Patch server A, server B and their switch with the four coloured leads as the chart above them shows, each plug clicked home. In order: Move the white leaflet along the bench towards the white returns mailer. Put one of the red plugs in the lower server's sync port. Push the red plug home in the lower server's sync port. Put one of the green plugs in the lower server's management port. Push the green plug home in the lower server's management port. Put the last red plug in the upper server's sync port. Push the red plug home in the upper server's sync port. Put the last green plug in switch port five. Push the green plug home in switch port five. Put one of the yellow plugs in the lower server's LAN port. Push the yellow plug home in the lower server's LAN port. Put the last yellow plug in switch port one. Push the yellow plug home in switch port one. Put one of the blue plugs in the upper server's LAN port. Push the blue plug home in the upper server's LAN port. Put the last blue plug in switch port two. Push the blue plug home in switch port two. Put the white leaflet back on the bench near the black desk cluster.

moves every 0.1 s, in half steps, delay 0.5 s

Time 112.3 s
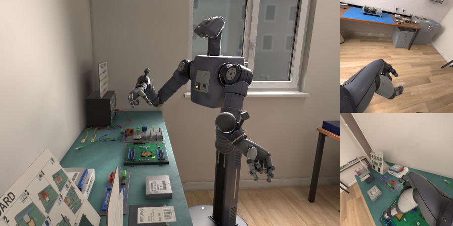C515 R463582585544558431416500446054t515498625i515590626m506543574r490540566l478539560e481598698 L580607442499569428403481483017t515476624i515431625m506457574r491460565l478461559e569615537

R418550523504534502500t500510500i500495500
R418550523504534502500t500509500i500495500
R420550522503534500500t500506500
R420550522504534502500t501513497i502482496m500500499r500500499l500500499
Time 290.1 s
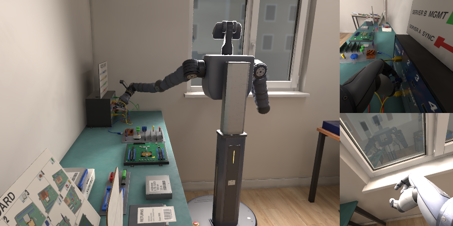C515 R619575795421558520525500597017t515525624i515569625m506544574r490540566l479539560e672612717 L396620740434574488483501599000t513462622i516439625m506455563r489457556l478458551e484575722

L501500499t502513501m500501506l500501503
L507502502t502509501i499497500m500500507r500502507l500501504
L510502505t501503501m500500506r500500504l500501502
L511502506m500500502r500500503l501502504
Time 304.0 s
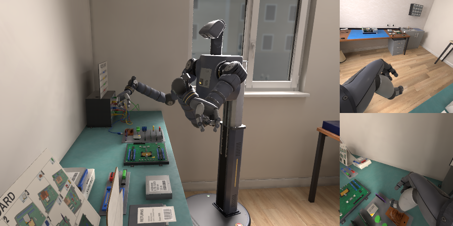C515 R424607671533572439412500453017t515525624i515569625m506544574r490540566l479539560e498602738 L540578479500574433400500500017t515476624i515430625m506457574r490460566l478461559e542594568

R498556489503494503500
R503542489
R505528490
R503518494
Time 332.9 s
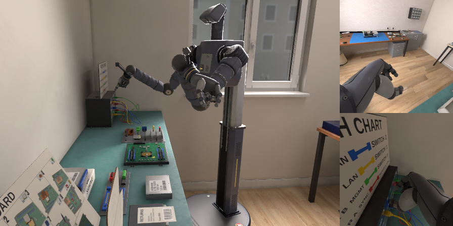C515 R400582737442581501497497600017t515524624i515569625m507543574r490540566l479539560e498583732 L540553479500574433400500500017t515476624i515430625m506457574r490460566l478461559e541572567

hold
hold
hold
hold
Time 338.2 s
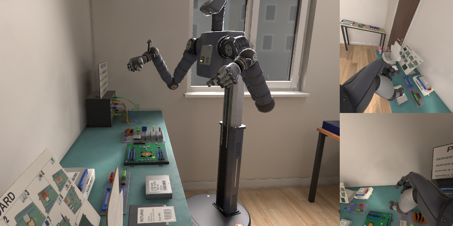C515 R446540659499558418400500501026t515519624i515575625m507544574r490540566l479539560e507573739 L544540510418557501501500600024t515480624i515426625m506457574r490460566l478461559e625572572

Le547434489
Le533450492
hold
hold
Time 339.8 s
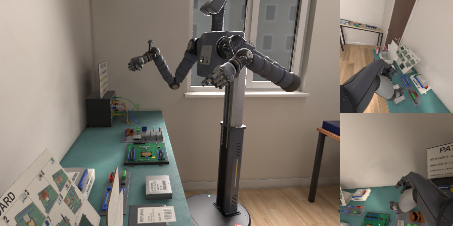C515 R446540666495558419400500507026t515519624i515575625m507544574r490540566l479539560e512573744 L536540512418557506507500600024t515481624i515426625m506457574r490460566l478461559e644545562

B500500448
B500500444
B500500440
B500500436
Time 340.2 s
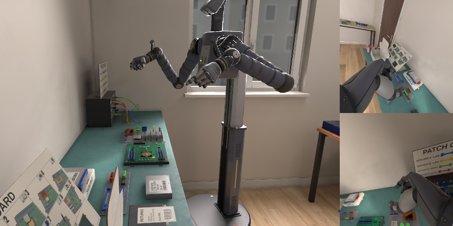C515 R447540681485558420402500518026t515519624i515575625m507544574r490540566l479539560e522573752 L519540519419557515518500598024t515480624i515426625m506457574r490460566l478461559e631545556

B500500433
R501500501 B500500430
B500500428
B500500425
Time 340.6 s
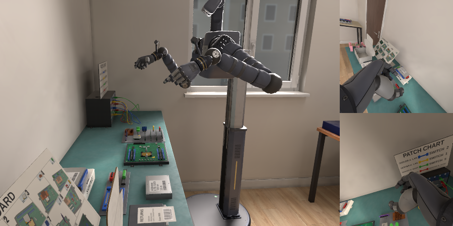C515 R451540701474558423405500531026t515519624i515575625m507544574r490540566l479539560e533573759 L498540529422557526531500595024t515481624i515426625m506457574r490460566l478461559e618545551

L500500503 B500500423
B500500420
L500498500 B500500418
L500498500 B500500417
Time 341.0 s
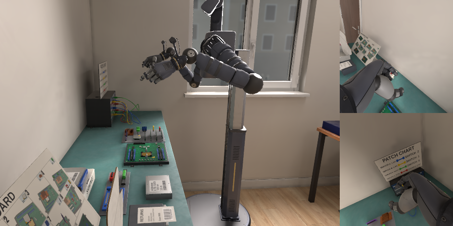C515 R462540730457558430415500552026t515519624i515575625m507544574r490540566l479539560e559573769 L469540552430557543552500585024t515480624i515426625m506457574r490460566l478461559e587545546

B500500416
R501500501500502500500 B500500415
B500500414
B500500414
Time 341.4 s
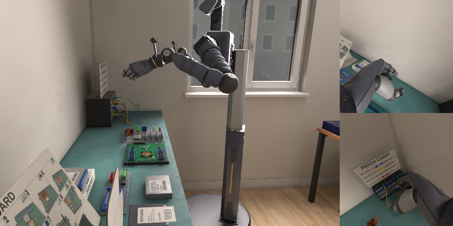C515 R479540754444558441427500569026t515519624i515575625m507544574r490540566l479539560e578573772 L449540578441557557569500573024t515480624i515426625m506457574r490460566l478461559e565545547

B500500414
B500500414
B500500414
B500500415
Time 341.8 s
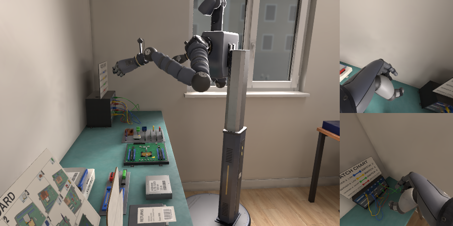C515 R504540778430558457448500585026t515519624i515575625m507544574r490540566l479539560e605573769 L431540616457557570585500553024t515480624i515426625m506457574r490460566l478461559e536545555

B500500416
B500500418
R499498499 B500500420
B500500422
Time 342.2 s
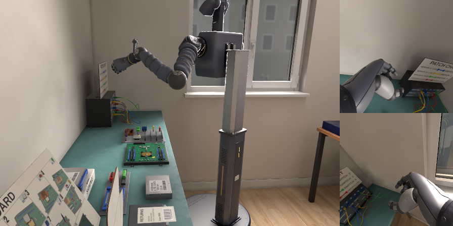C515 R541540796421558480475500597026t515519624i515575625m507544574r490540566l479539560e638573757 L423540662479557579597500526024t515481624i515426625m506457574r490460566l478461559e503545576

B500500424
B500500426
B500500429
B500500432
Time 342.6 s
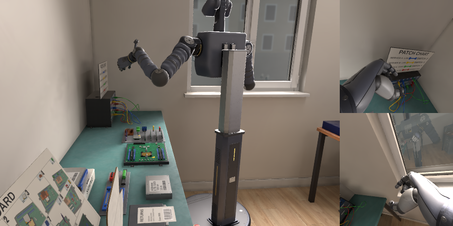C515 R575540802418558500500500600026t515519624i515575625m507544574r490540566l479539560e658573740 L427540702500557582600500500024t515480624i515426625m506457574r490460566l478461559e483545599

B500500436
L499500499 B500500440
B500500443
B500500447
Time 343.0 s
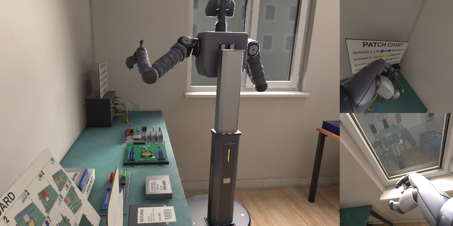C515 R606540800421558519523500597026t515519624i515575625m507544574r490540566l479539560e673573721 L440540737519557580597500477024t515481624i515426625m506457574r490460566l478461559e471545623

B500500451
L500500497 B500500455
B500500459
R497500500 B500500464
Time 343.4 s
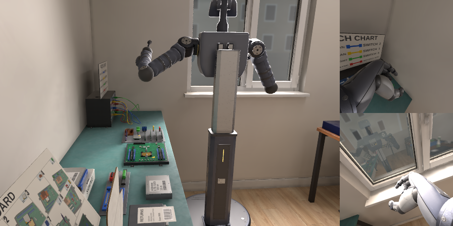C515 R629540794425558532540500592026t515519624i515575625m507544574r490540566l479539560e681573708 L455540760532557575592500461024t515481624i515426625m506457574r490460566l478461559e466545640

B500500469
B500500473
L497500500 B500500478
B500500483
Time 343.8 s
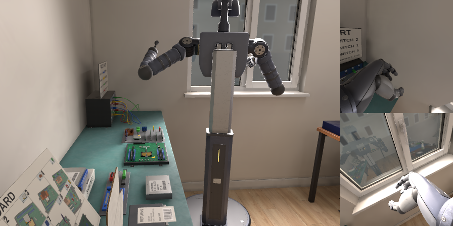C515 R650540785432558544554500584026t515519624i515575625m507544574r490540566l479539560e687573689 L472540780544557569584500446024t515481624i515426625m506457574r490460566l478461559e463545661

R499500501500498500500 L499500499 B500500488
B500500493
hold
B497500501
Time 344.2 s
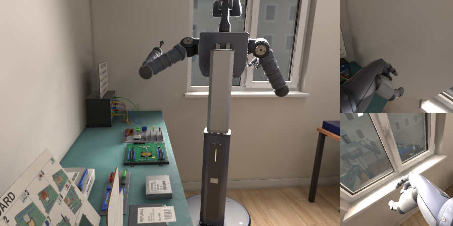C515 R659540779435558550561500579026t515519624i515575625m507544574r490540566l479539560e688573682 L482540789550557565580500439024t515481624i515426625m506457574r490460566l478461559e464545670

B492500504
B487500507
B482500509
B478500511
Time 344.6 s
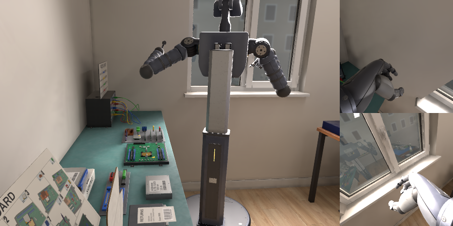C515 R664540776437558552564500577026t515519624i515575625m507544574r490540566l479539560e689573678 L487540793552557563577500436024t515481624i515426625m506457574r490460566l478461559e464545674

B473500513
B468499515
B464499517
B460499517
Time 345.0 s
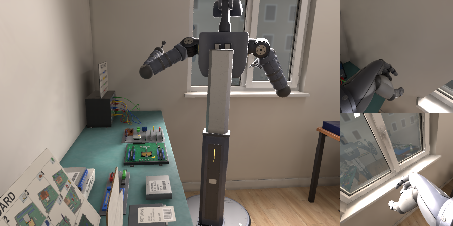C515 R662541773436558551563500578026t515519624i515575625m507544574r490540566l479539560e687573675 L485540789551557564578500437024t515481624i515426625m506457574r490460566l478461559e462545667

B456499518
B452499521
L499498496 B448499523
B445499524
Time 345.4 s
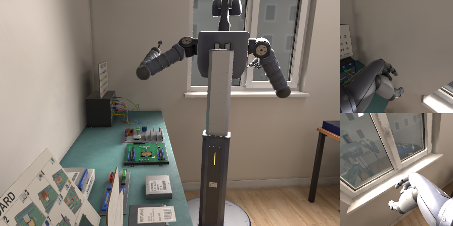C515 R655540766435558549560500580026t515519624i515575625m507544574r490540566l479539560e685573669 L478540775549557565580500440024t515481624i515426625m506457574r490460566l478461559e460545654

B442499526
B439498528
B436498530
B434498529
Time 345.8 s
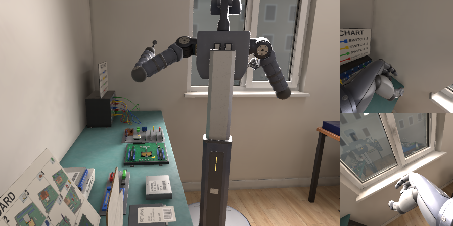C515 R645540751432558545555500583026t515519624i515575625m507544574r490540566l479539560e680573656 L467540749545557568583500445024t515481624i515426625m506457574r490460566l478461559e457545629

B432498529
B430498531
B428498532
B427498533
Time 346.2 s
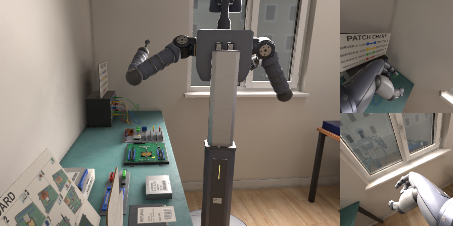C515 R632540731428558539548500588026t515519624i515575625m507544574r490540566l479539560e675573639 L455540715540557572588500452024t515481624i515426625m506457574r490460566l478461559e455545594

B426498533
B426497533
B426497534
B426497532
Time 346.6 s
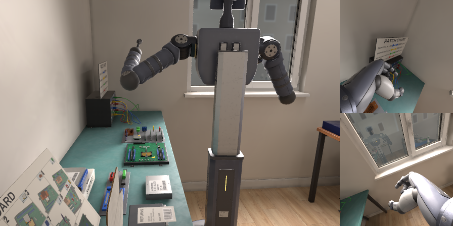C515 R620540706425558532540500592026t515519624i515575625m507544574r490540566l479539560e671573619 L445540673533557575592500460024t515480624i515426625m506457574r490460566l478461559e456545553

B426498531
B427498531
B428498533
B429497533
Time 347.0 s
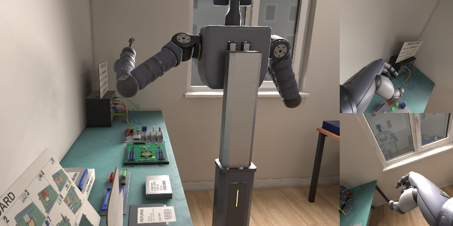C515 R608540678422558525530500595026t515519624i515575625m507544574r490540566l479539560e668573596 L438540627525557578595500470024t515481624i515426625m506457574r490460566l478461559e461545508

B431498531
B433498528
B435498528
B438498528
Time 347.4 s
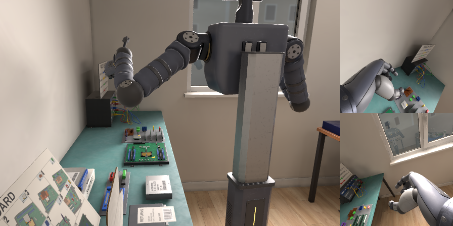C515 R600540645420558516519500598026t515519624i515575625m507544574r490540566l479539560e669573568 L436540575516557580598500481024t515481624i515426625m506457574r490460566l478461559e475545455

B441498526
B444498524
B447498523
B451499520
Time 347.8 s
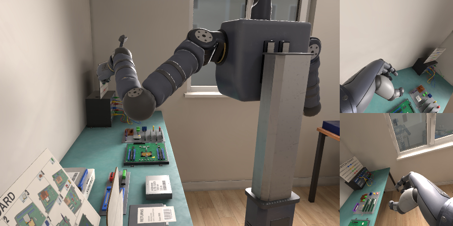C515 R596540620419558509511500599026t515519624i515575625m507544574r490540566l479539560e671573552 L439540537509557582599500489024t515481624i515426625m506457574r490460566l478461559e485545426

B454499519
B458499518
B463499517
B467499514
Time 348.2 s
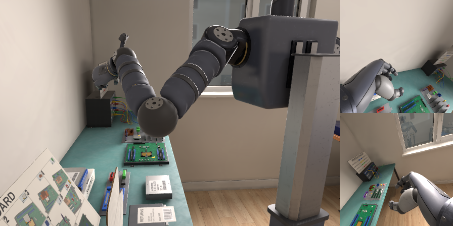C515 R594540593418558501501500600026t515519624i515575625m507544574r490540566l479539560e675573530 L445540495501557582600500499024t515481624i515426625m506457574r490460566l478461559e503545385

B471499512
B476499509
B481500506
L500500506 B486500505
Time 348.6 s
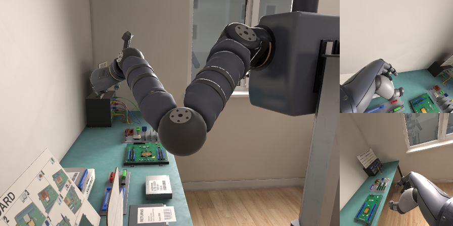C515 R594540574418558496495500600026t515519624i515575625m507544574r490540566l479539560e678573518 L452540468496557582600500505024t515481624i515426625m506457574r490460566l478461559e516545363

B491500504
L498502504 B495500504
hold
hold
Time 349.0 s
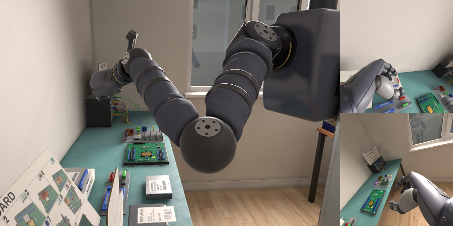C515 R595540563419558493492500600026t515519624i515575625m507544574r490540566l479539560e681573510 L456540451493557582600500508024t515481624i515426625m506457574r490460566l478461559e524545350

hold
hold
hold
hold
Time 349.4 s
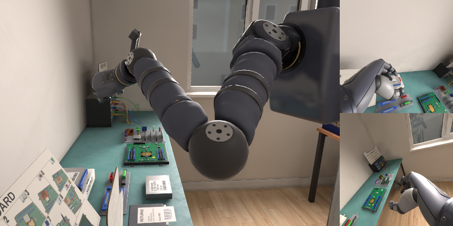C515 R596540560419558493491500600026t515519624i515575625m507544574r490540566l479539560e682573508 L458540448493557582600500509024t515481624i515426625m506457574r490460566l478461559e525545348

hold
hold
hold
Lt500501500i500497500m500500501
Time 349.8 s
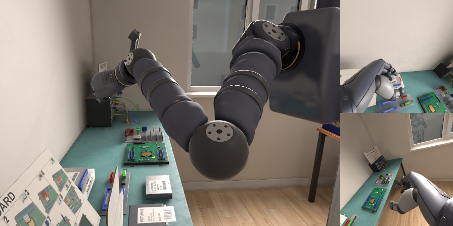C515 R595540560419558492491500600026t515519624i515575625m507544574r490540566l479539560e682573509 L458540448493557582600500509024t515480624i515426625m506457574r490460566l478461559e525545347

Lt500508502i501489502m500499513r500500504l501501502
Lt500520502i501478501m499488534r499497529l502504515
Lt500527499i504475499m498458547r496470552l499488540
Lt500523497i505479497m498445536r495439550l494455546
Lm499454517r498437527l491434527
Lm500472502r501461505l493450506
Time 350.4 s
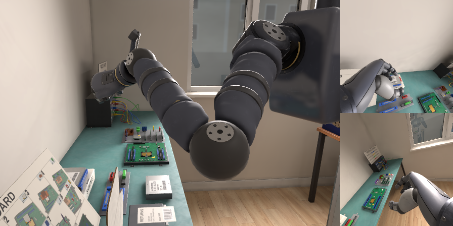C515 R595540560419558492491500600026t515519624i515575625m507544574r490540566l479539560e682573509 L458540447492557582600500509024t515481624i515426625m506457575r490460566l478461559e525545347

Lm500487500r502485498l498473493
Li501501500m500498500r501497499l501498499
L496502493499500499500t500492501i500509501m500512500r500508499l501521504
L487506480497502494500t500488501i500515501m500512500r500511500l500506503
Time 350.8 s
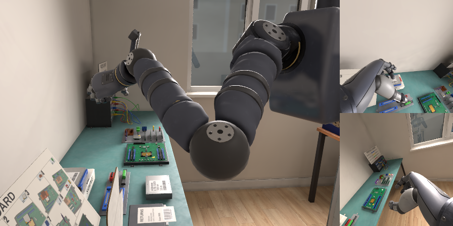C515 R595540560419558492491500600026t515519624i515575625m507544574r490540566l479539560e682573509 L458540447492557582600500509089t515508624i520397625m504413625r486420623l476438607e525545347

L475514464495504491500t500485501i500514501m500512500r500511500l500506503e506498495
L465520448492504488500t500488500i500512500m500512500r500512500l501506501e506506500
L456524434489504483500t500488500i500512500m500512500r500511500l501513501e499502501
L449528424487506480500t500487500i500511500m500512500r500511500l500512500e490502507
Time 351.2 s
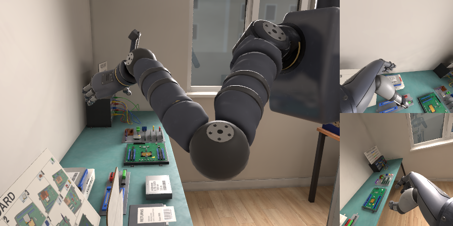C515 R595540560419558492491500600026t515519624i515575625m507544574r490540566l479539560e682573509 L458540447492557582600500509096t515512623i521395624m504396625r488395622l472401605e526545347

L447530421485508481500t500488500i500511500m500510500r500512500l500503499e483494505
L445532420485506481500t500491500i500505500m500505500r500506500l500502500
L447532418482506481500t500498500i500504500m500504500r500505500
L447530418482506481500t500502500i500501500m500501500r500503500
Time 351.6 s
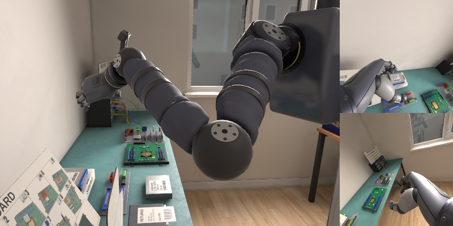C515 R595540560419558492491500600026t515519624i515575625m507544574r490540566l479539560e682573509 L452544438499562579599492507067t515495624i521413625m504413625r488411622l473416610e526545346

L445530420484506482500t501493499i500506499m500504499e458478514
L445532420482506484500t500498500i500501500m500501500e454482521
L445532420481506482500t501490498i500505499m500503499
L445532420481506482500t500502500i500498500m500499500
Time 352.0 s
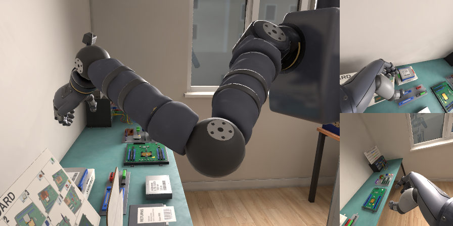C515 R595540560419558492491500600026t515519624i515575625m507544574r490540566l479539560e682573509 L440551421513569571597478504043t515482624i521424625m504424625r488422622l473423609e521542347

L447536421479506484500
L447540421479506484500
L455540430482506486500
L461542443488504492500
